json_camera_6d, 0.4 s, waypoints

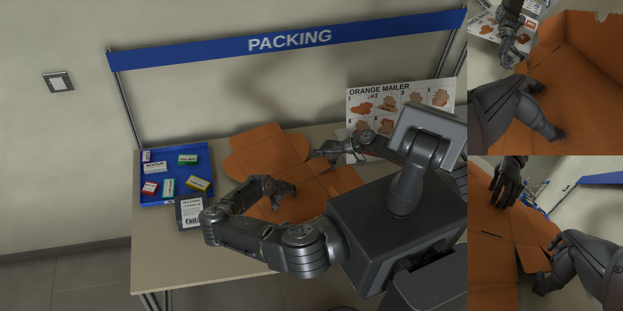R 345 19 1668, -33 55 76, -92 -35 -15, 29, tips 12 11 91, 13 67 91, 6 37 62, -8 33 55, -18 33 50. L 185 168 1572, 7 63 78, -82 47 -31, 81, tips 13 9 102, 18 -89 104, 3 -90 105, -11 -90 102, -24 -88 86. Base. Camera 1327, -5 -65 -76
{"right": {"position": [0.345, 0.019, 1.668], "rotation": [-0.182, 0.758, -0.626, -0.924, -0.349, -0.153], "gripper": 0.029, "thumb": [0.012, 0.011, 0.091], "index": [0.013, 0.067, 0.091], "middle": [0.006, 0.037, 0.062], "ring": [-0.008, 0.033, 0.055], "little": [-0.018, 0.033, 0.050]}, "left": {"position": [0.185, 0.168, 1.572], "rotation": [0.563, 0.619, -0.548, -0.824, 0.474, -0.312], "gripper": 0.081, "thumb": [0.013, 0.009, 0.102], "index": [0.018, -0.089, 0.104], "middle": [0.003, -0.090, 0.105], "ring": [-0.011, -0.090, 0.102], "little": [-0.024, -0.088, 0.086]}, "base": [0.000, 0.000, 0.000]}

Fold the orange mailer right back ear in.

{"right": {"position": [0.333, 0.006, 1.639], "rotation": [-0.182, 0.754, -0.632, -0.819, -0.472, -0.327], "gripper": 0.028, "thumb": [0.014, 0.012, 0.091], "index": [0.013, 0.067, 0.091], "middle": [0.006, 0.037, 0.062], "ring": [-0.008, 0.033, 0.055], "little": [-0.018, 0.033, 0.050]}, "left": {"position": [0.186, 0.176, 1.580], "rotation": [0.563, 0.612, -0.555, -0.825, 0.457, -0.332], "gripper": 0.081, "thumb": [0.014, 0.006, 0.103], "index": [0.018, -0.089, 0.104], "middle": [0.003, -0.090, 0.107], "ring": [-0.011, -0.090, 0.102], "little": [-0.024, -0.088, 0.086]}, "base": [0.000, 0.000, 0.000]}
